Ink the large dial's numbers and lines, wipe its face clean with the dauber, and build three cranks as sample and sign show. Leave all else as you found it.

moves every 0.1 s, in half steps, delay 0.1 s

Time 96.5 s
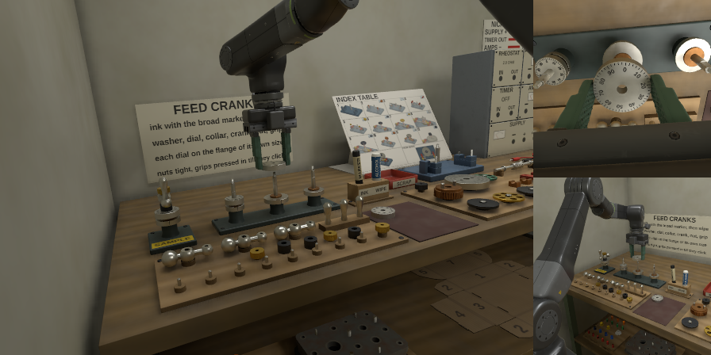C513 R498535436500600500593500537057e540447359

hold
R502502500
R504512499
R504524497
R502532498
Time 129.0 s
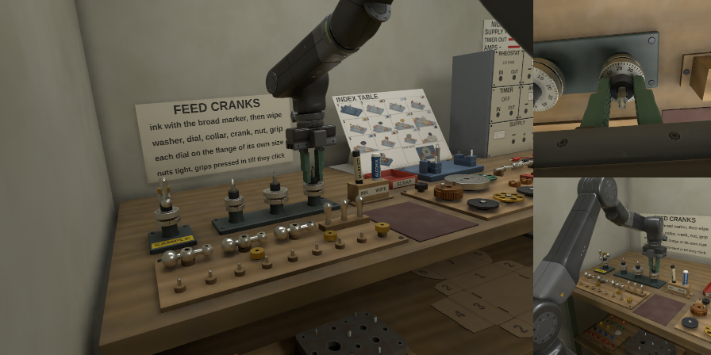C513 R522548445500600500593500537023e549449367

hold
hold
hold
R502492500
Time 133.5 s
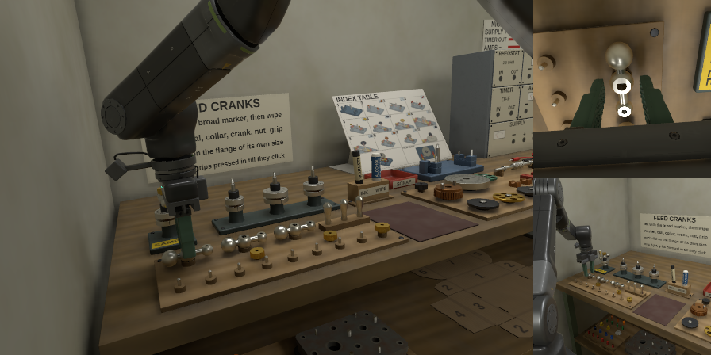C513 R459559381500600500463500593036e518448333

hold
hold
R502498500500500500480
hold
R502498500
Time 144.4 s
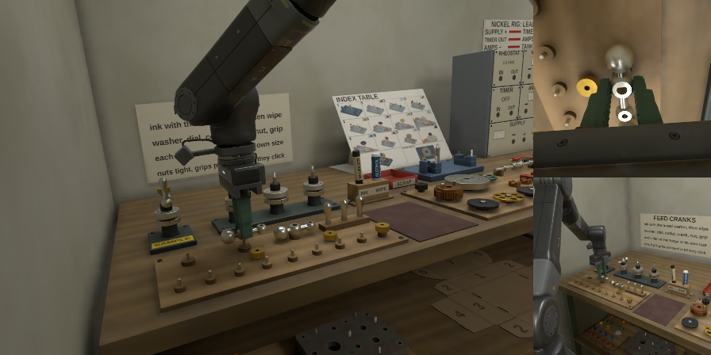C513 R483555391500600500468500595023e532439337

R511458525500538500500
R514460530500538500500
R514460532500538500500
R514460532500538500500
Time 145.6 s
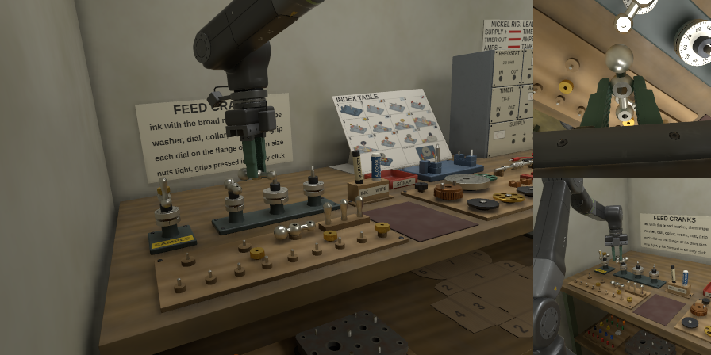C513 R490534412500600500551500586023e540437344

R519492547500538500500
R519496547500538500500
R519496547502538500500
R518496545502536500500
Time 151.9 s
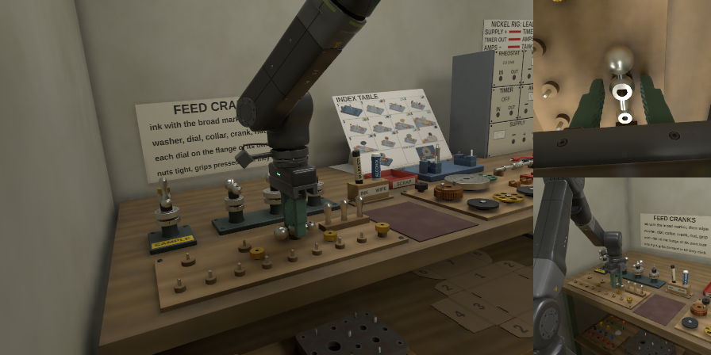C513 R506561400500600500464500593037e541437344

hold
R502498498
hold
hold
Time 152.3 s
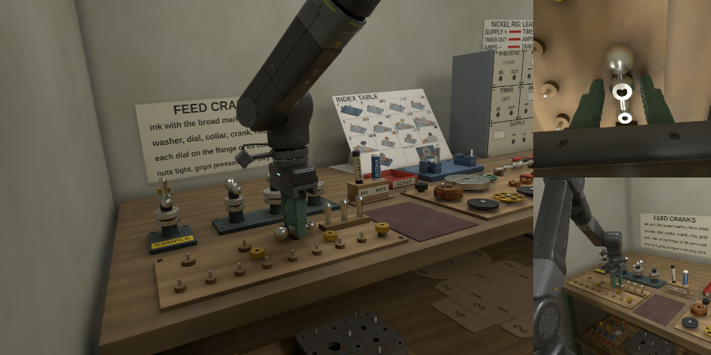C513 R506561400501600500464500593027e541437344

hold
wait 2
R502486500500500502504
R502470500500502502500
R502456502500516500500
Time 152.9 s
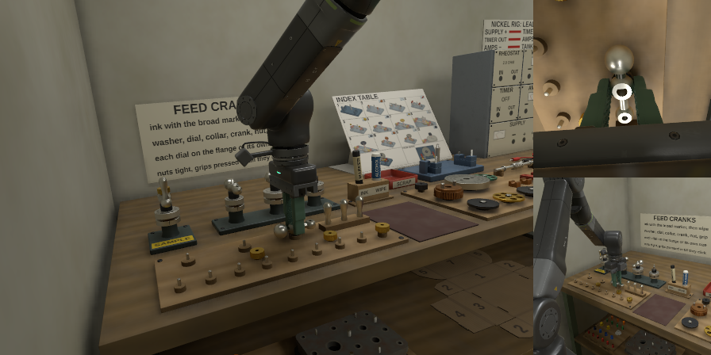C513 R506559400500600500464500593023e541436344

R503450506500530500500
R506448511500536500500
R509450517500538500500
R510456523500538500500
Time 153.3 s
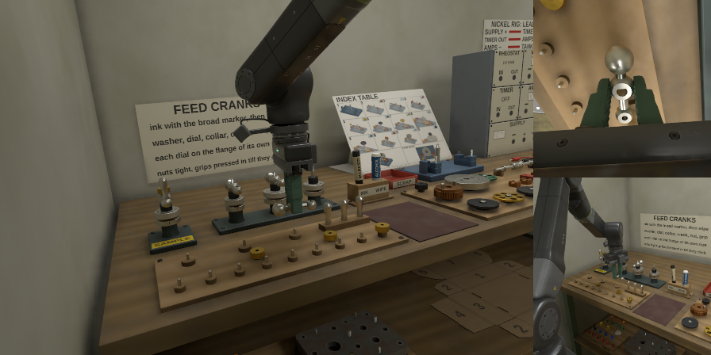C513 R507549402500600500485500599023e545432341

R511460526500538500500
R512464532500538500500
R515466536500538500500
R515470538500538500500
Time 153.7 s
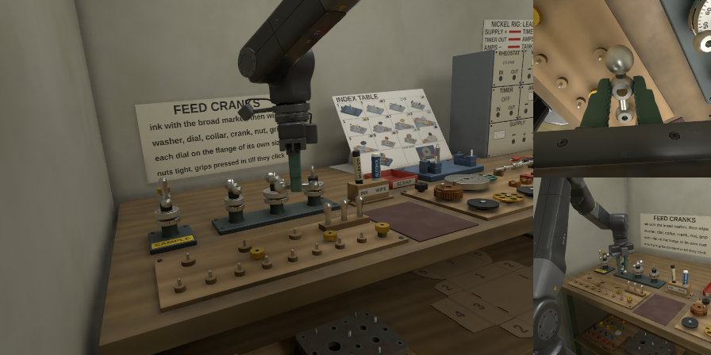C513 R509541408500600500514500599023e548431342

R517474540500538500500
R518480543500538500500
R516482544500538500500
R516486546502538500500
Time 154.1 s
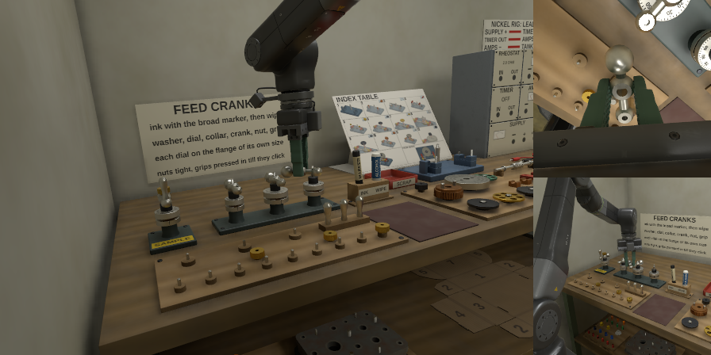C513 R512536418500600499542500591023e550432346

R518488545502536502500
R518492545500536502500
R519492547500538500500
R519496547500538500500
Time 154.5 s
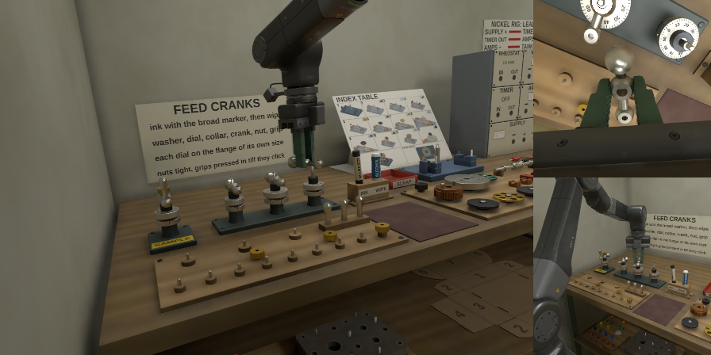C513 R516534428500600500566500575023e551435351

R516496546502538500500
R518498545502538500500
R518498545500538500500
R518500545500536500500
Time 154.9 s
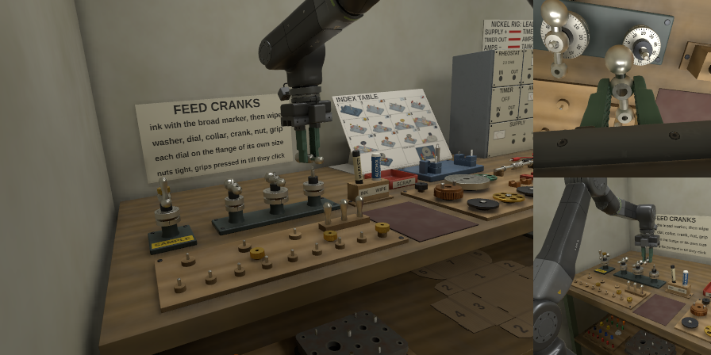C513 R520534438500600500585500553023e551440358

R515500540500530500500
R510498523500518500500
hold
hold
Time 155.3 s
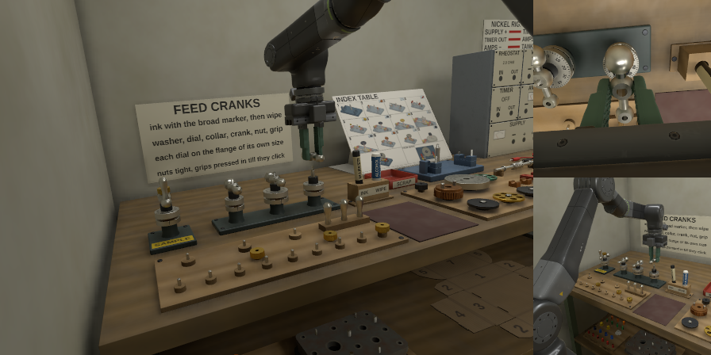C513 R522534446500600499593500537023e552444363

hold
hold
hold
R500498498
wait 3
R501508496
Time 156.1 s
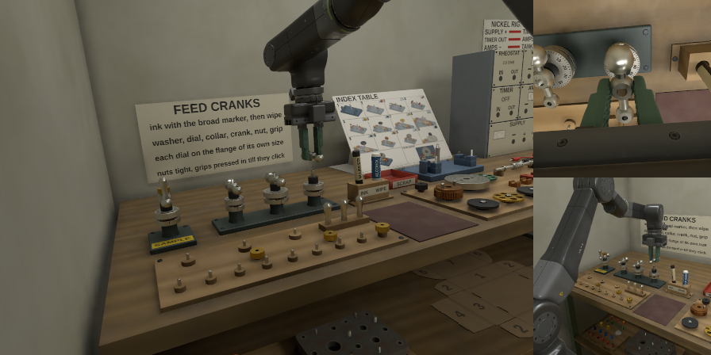C513 R522534445500600500593500537023e551444363

R501520496
R502528498
R502532498
R502532498
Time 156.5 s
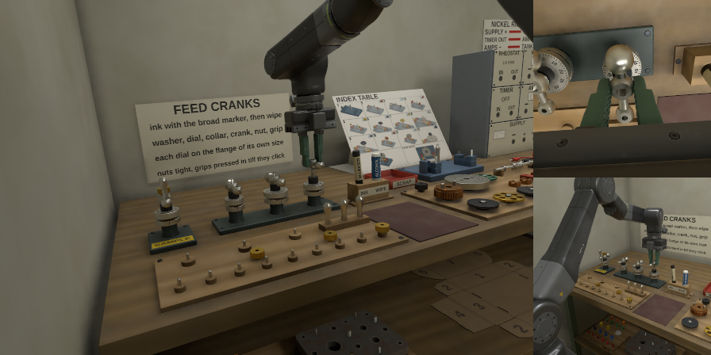C513 R522539445500600500593500537023e551445364

R502526498
R502514498
R502504498
hold
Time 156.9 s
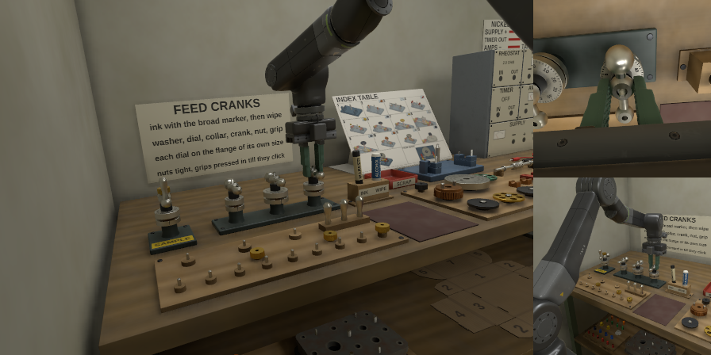C513 R522544445500600500593500537023e550447366

hold
R502500498500500500511
hold
hold
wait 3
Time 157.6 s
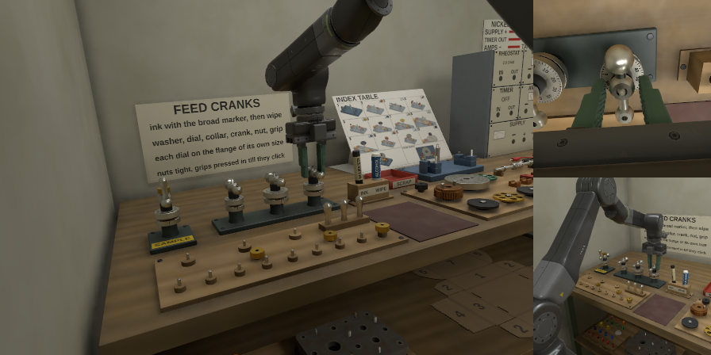C513 R522545445500600500593500537034e550447366

R500484500
R500460500
R492450481
R477460449
R461480422
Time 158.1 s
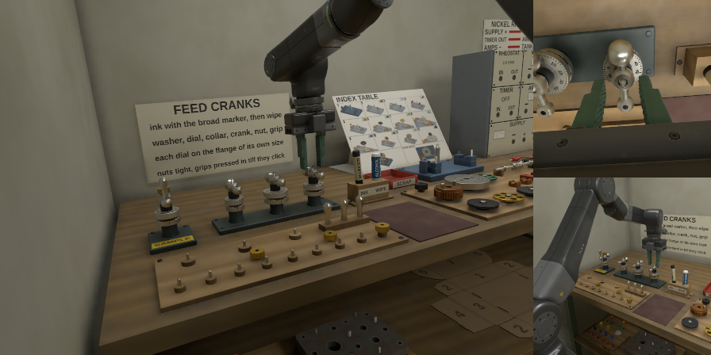C513 R521538444500600500593500537034e551445363

R453498409
R453508407
R453514407
R455518407
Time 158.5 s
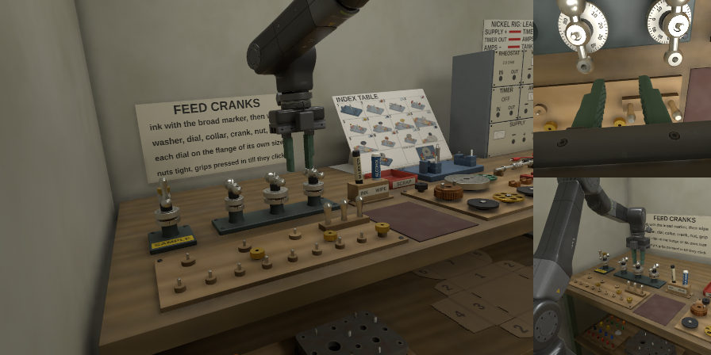C513 R511537426500600500593500537034e548437351

R455524407
R455528409
R453532409
R455532409
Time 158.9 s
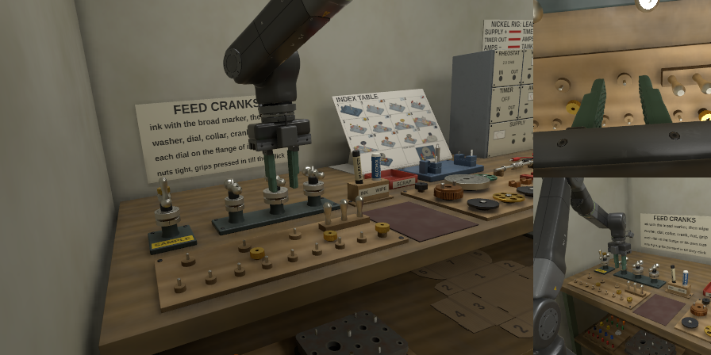C513 R501542406500600500593500537034e544433341

R455532411
R461528420
R468524435
R480514457500500502500
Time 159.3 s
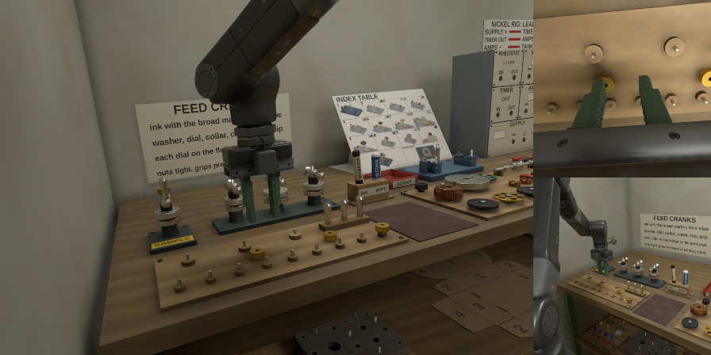C513 R491550387501600500593499537034e539432333

R494506479
hold
R502498500
hold
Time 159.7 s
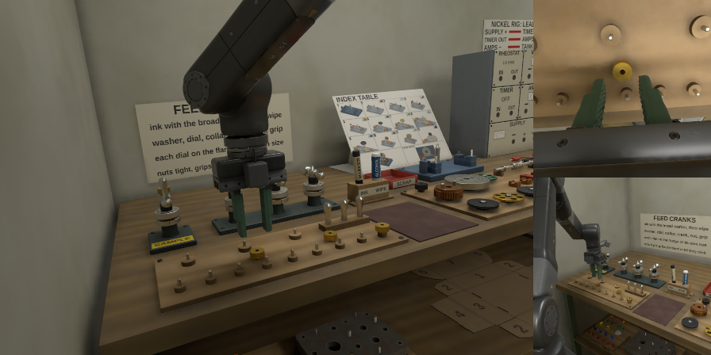C513 R488552381500600500593500537034e537432331

hold
hold
R504496501
hold
hold
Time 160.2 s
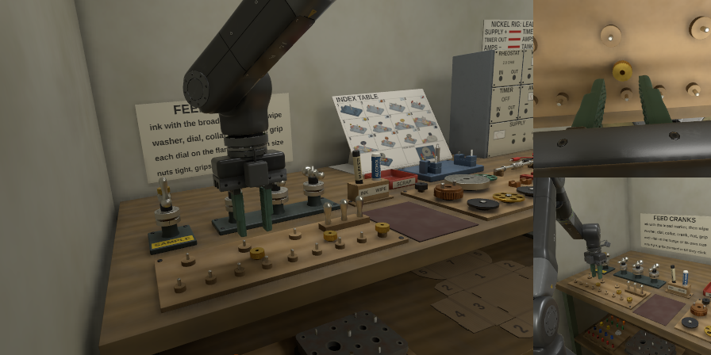C513 R488552381500600500593500537034e537432331

hold
R502528498
R502554498
R502552498
R504530499
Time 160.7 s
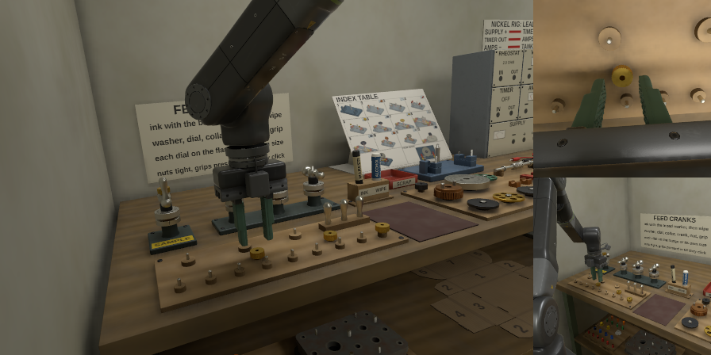C513 R488558381500600500593500537034e534435333

R504512499
hold
R502498498
hold
R502498500500500500481
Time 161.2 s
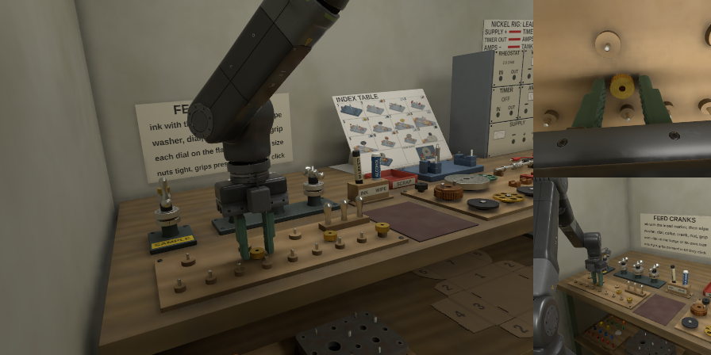C513 R488562381500600500593500537034e532437334

hold
hold
hold
hold
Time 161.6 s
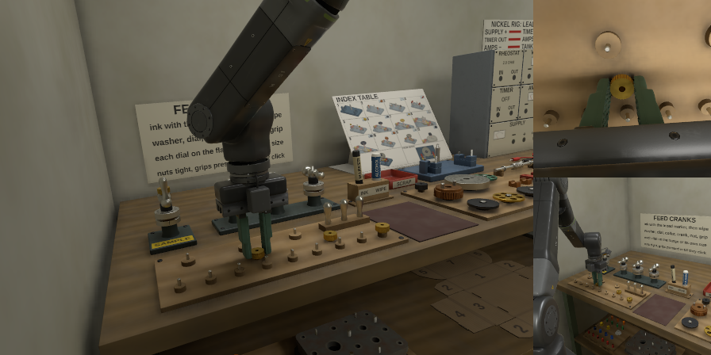C513 R488562381500600500593500537024e532437334

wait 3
R504484497
R502470500500498500500
R500456510500484500500
R496450523500470500500
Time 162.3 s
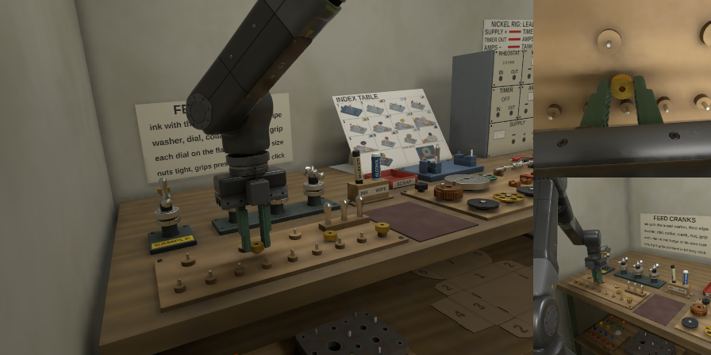C513 R488558382500600500592500539023e534435333

R490450536500464500500
R488456547500462500500
R487460553500462500500
R485460553500464500500
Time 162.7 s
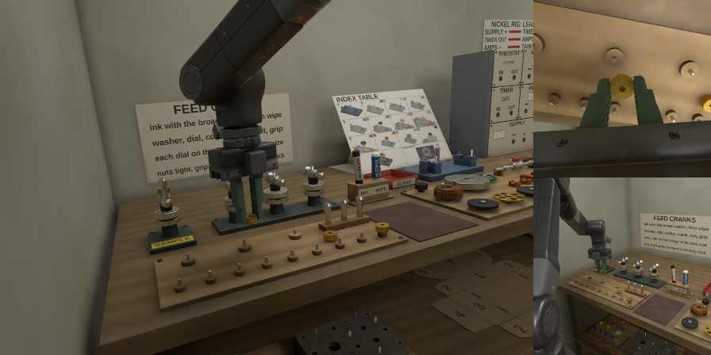C513 R485548390500600500578500562023e536435335

R485460553500464500500
R485462553500462500500
R486464555500462502500
R486468555500464502500
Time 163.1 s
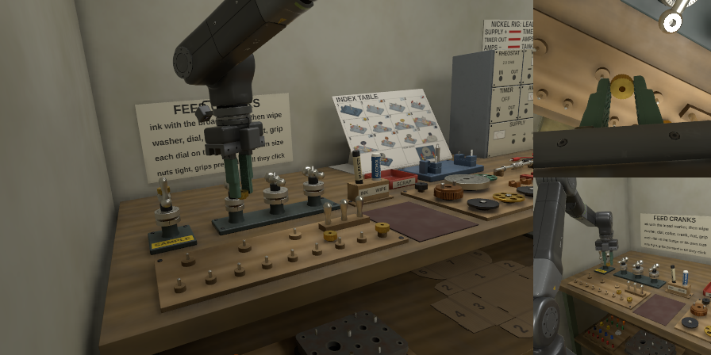C513 R482540402500600499558500582023e535438340

R486470557502464500500
R484472560502464500500
R482476560500462500500
R484480560500464500500
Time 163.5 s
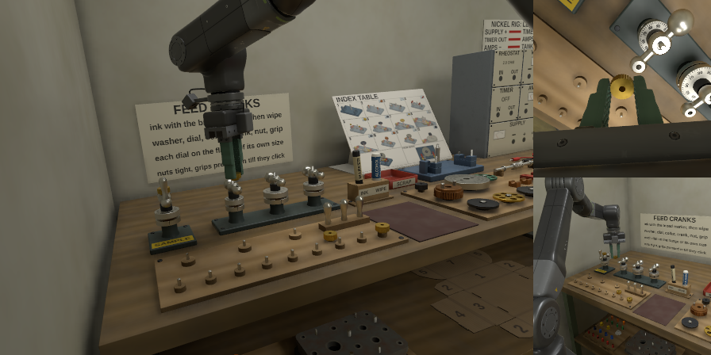C513 R478534415500600500533500594023e533443346

R486482555500466502500
R488484547500472502500
R495490527500484500500
R499494508502494500500
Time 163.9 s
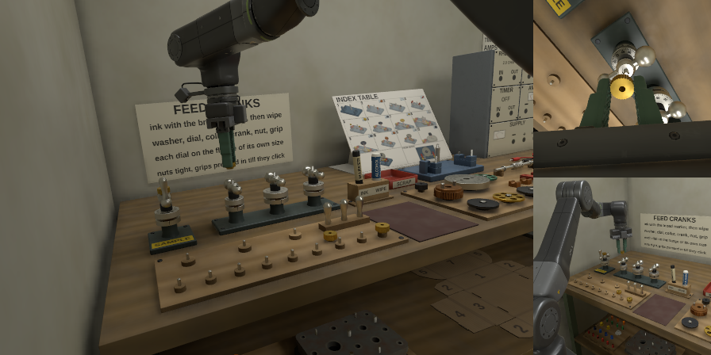C513 R475530427500600499510501599023e529452354

R502496498
hold
hold
hold
R504520499
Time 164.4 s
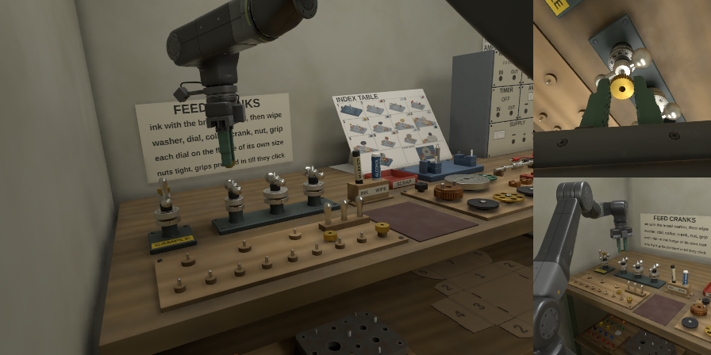C513 R474530427500600500509500600023e529453354

R508540499
R506540499
R504524499
R504510497
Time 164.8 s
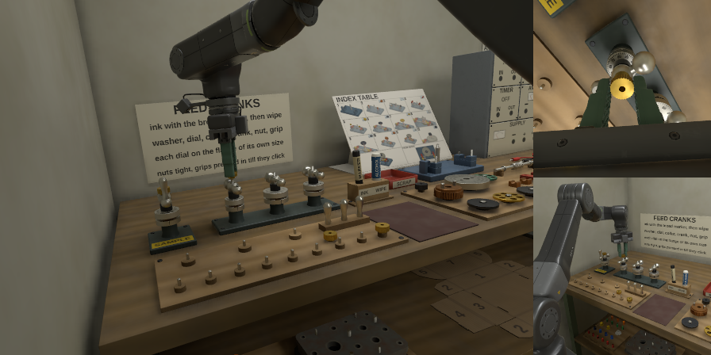C513 R475537427500600500509500600023e528454355

hold
hold
R502502498500544500500
R502502498500588500500
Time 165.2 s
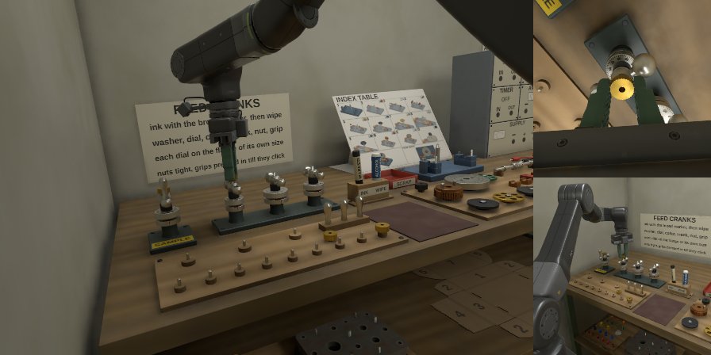C513 R475538427500600500509500600023e528454355

R502502498500606500500
R502502498500608500500
R502502498500606500500
R502502498500606500500
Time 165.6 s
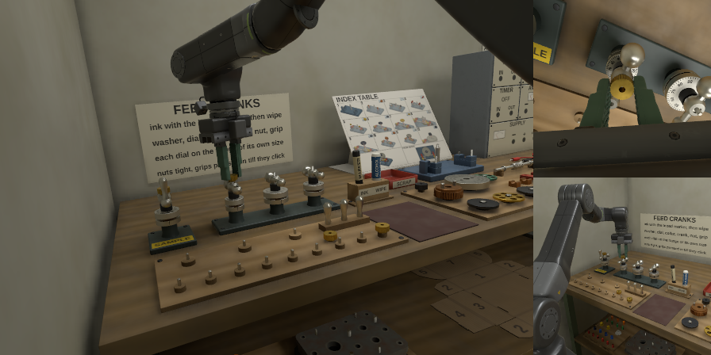C513 R475538427500600500572500569023e528454355

R502502498500608500500
R502502498500608500500
R502502498500608500500
R502500498500606500500
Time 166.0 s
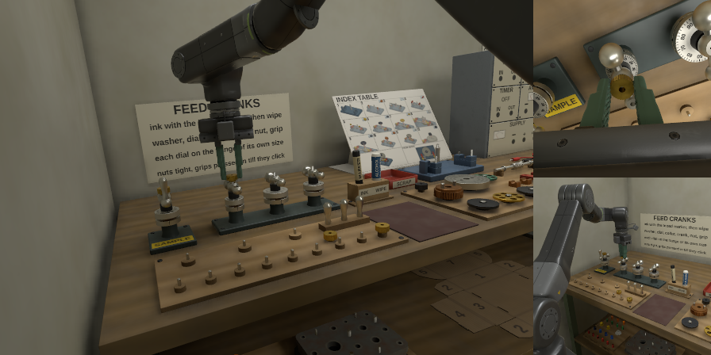C513 R475538427500600500600500497023e528454355

R502500498500606500500
R502500498500608500500
R502500498500608500500
R502500498500606500500
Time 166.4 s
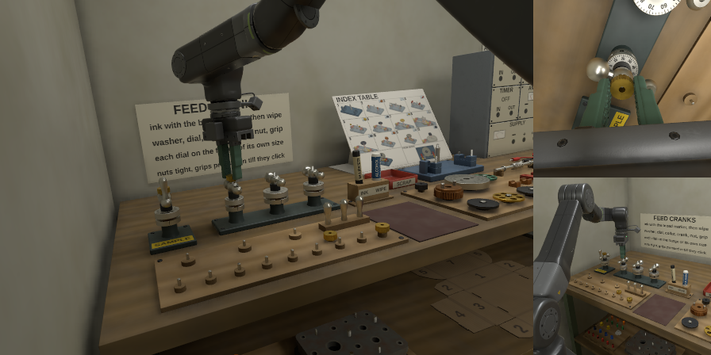C513 R475538427500600500568500426023e528454355

R502500498500606500500
R500500498500608500500
R500500498500608500500
R502500500500600500500
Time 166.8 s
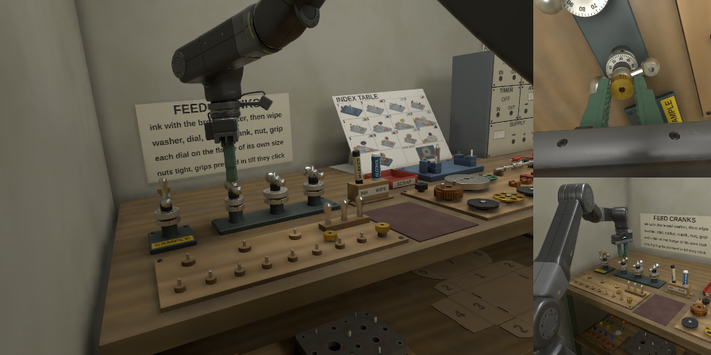C513 R475538427500600500495500400023e528454355

R502500500500562500500
R502500500500522500500
hold
hold
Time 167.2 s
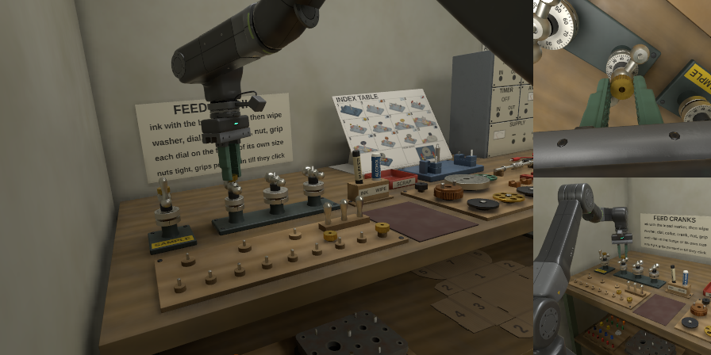C513 R475538427500600500450500413023e528454355

R502498500
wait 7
R502498500500500500510
R502498500500500500508
hold
hold
hold
R504498497
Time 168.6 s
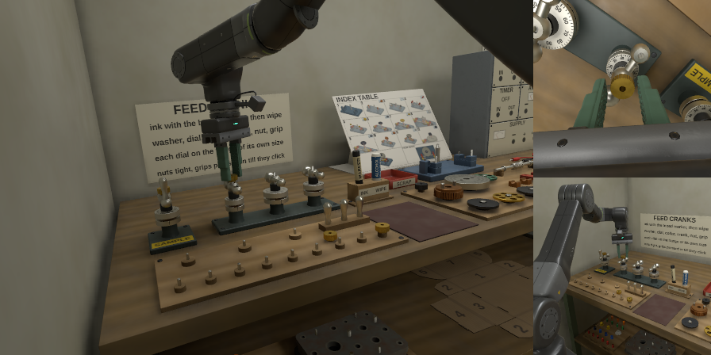C513 R475538427500600500450500413031e528454355

R504498497500490500500
R502498498500450502500
R500498500500410502500
R502498500500394500500
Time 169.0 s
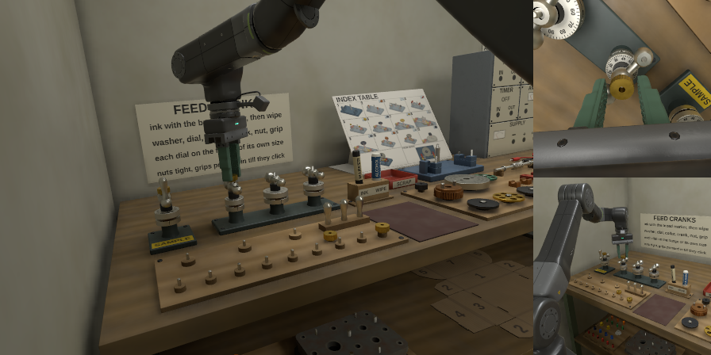C513 R475538427500600500473500404031e528454355

R502500500500390500500
R502498498500388500500
R504498499500388500500
R504498499500390500500
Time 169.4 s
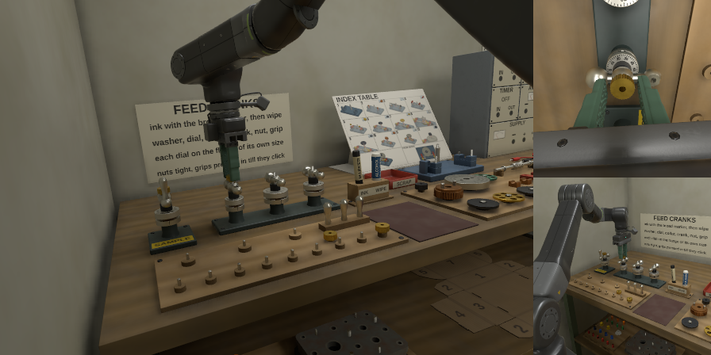C513 R475538427500600500553500415031e528454355

R504498499500390500500
R502498498500390500500
R502498498500388500500
R502498500500388500500
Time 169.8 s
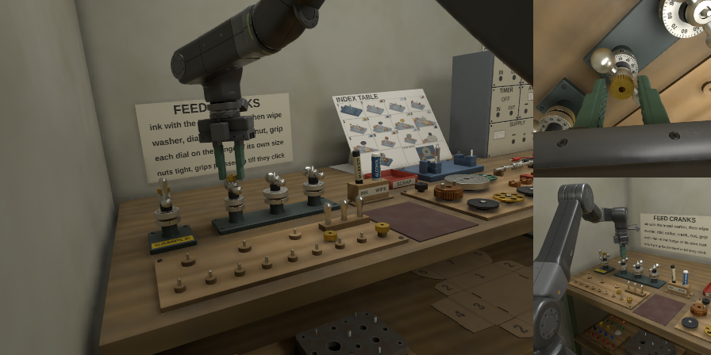C513 R475538427500600500598500482031e528454355

R502498500498390500500
R502498500498390500500
R504498497500390500500
R504498497500390500500
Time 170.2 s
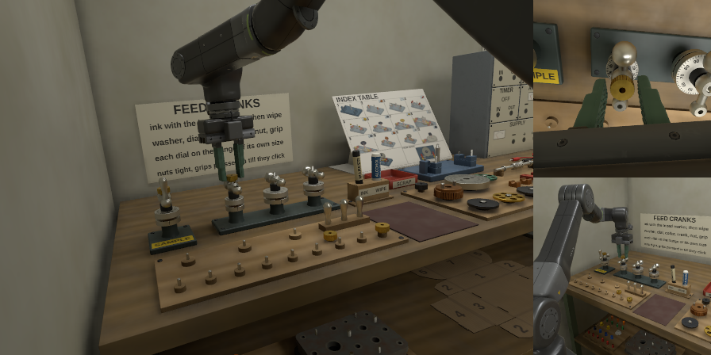C513 R475538427500600500580500561031e528454355

R502498498500388500500
R502498500500388502500
R504498499500390502500
R504496499500390500500
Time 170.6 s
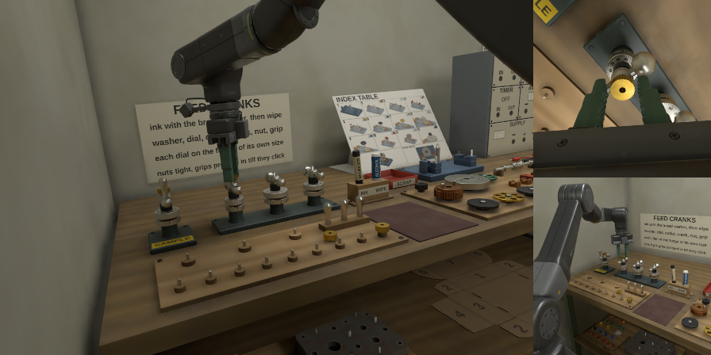C513 R475538427500600500508500600031e528454355

R502498500500390500500
R502498498500388500500
R502498498500388500500
R502498500500390500500
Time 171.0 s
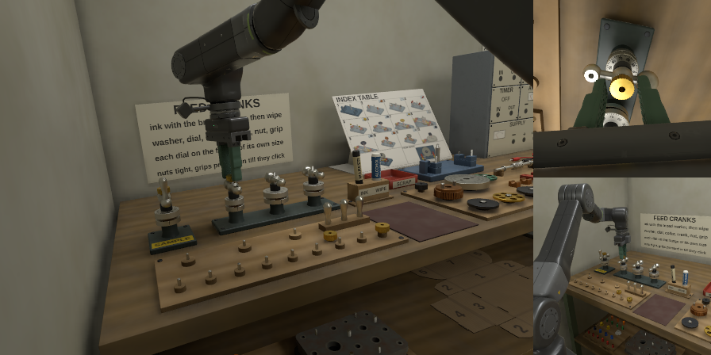C513 R475538427500600500432500573031e528454355

R502498500500390500500
R504498499500390500500
R504498497500388502500
R504498497500388502500
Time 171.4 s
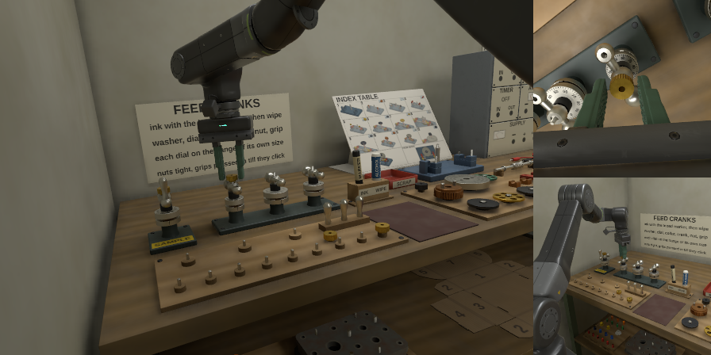C513 R475538427500600500400500499031e528454355

R502498500500400500500
R502498500500440500500
hold
hold
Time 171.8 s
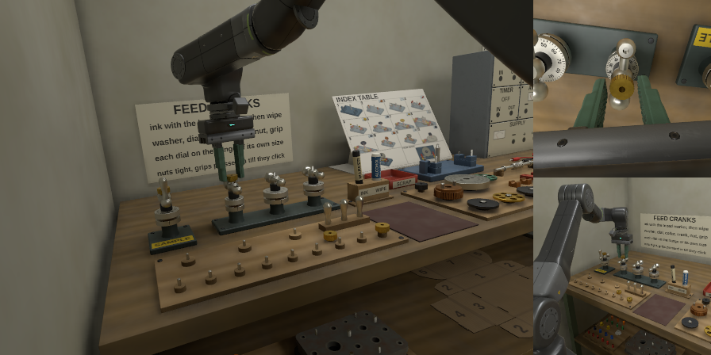C513 R475539427500600500417500444031e528454355

R502496500500500500483
hold
hold
hold
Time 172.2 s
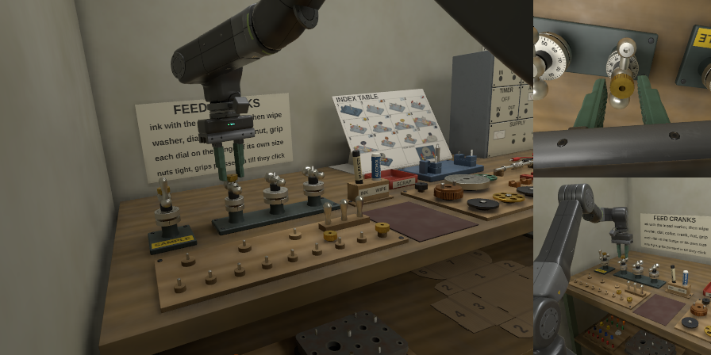C513 R475538427500600500417500444031e528454355

hold
hold
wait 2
R504498497500546500500
R504500497500594500500
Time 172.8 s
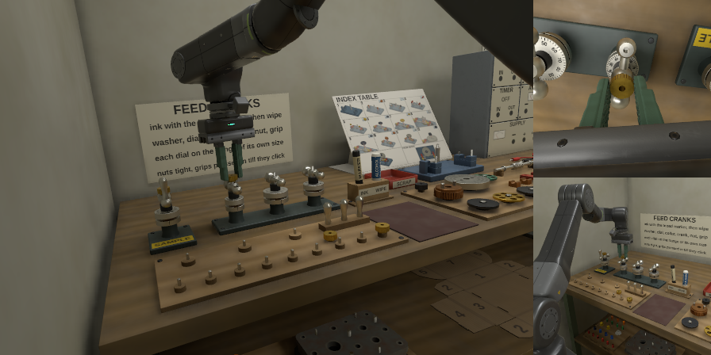C513 R475538427500600500415500448024e528454355

R504500497500610500500
R504498497500610500500
R502498498500612500500
R502500498500612500500
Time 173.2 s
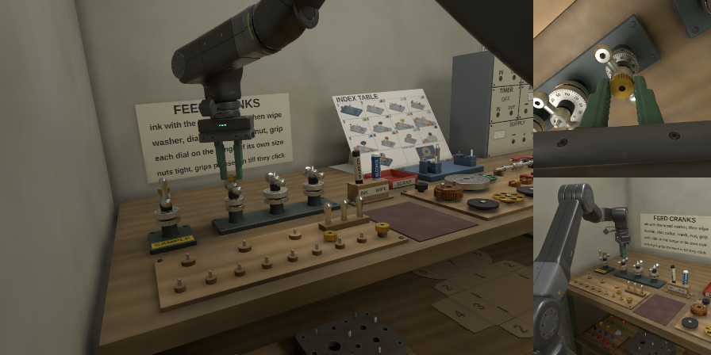C513 R475538427500600500403500526024e528454355

R502500498500610500500
R502500498500610500500
R502500498500612500500
R502498498500612500500
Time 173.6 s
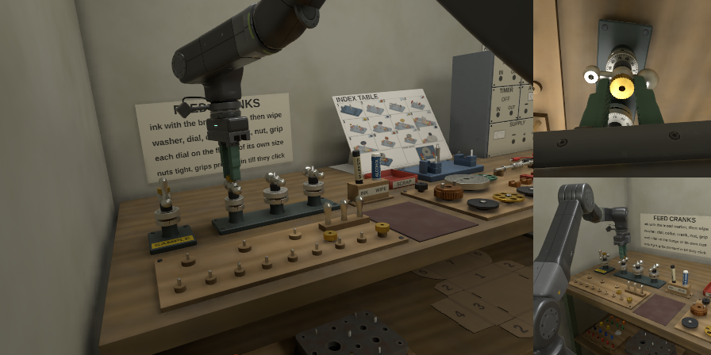C513 R475538427500600500454500589024e528454355

R502498498500612500500
R502500500500610500500
R502500500500610500500
R502500500500612500500
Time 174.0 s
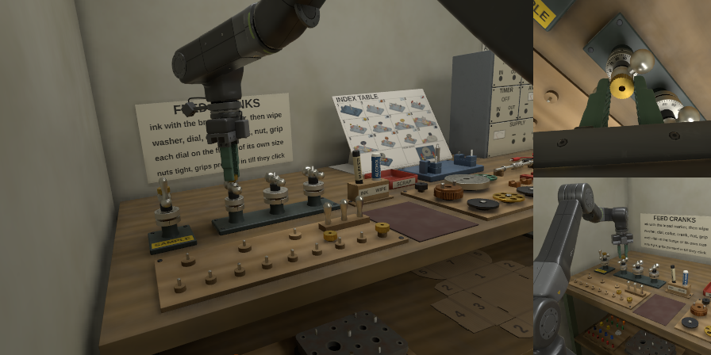C513 R475538427500600500535500594024e528454355

R502500500500612500500
R502498500500610500500
R502498500500610500500
R502500500500612500500
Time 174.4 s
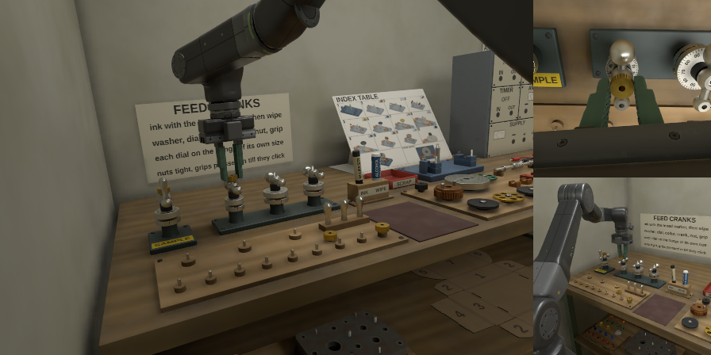C513 R475538427500600500593500537024e528454355

R502500500500612500500
R502500500500610500500
R502500500500610500500
R502498500500612500500
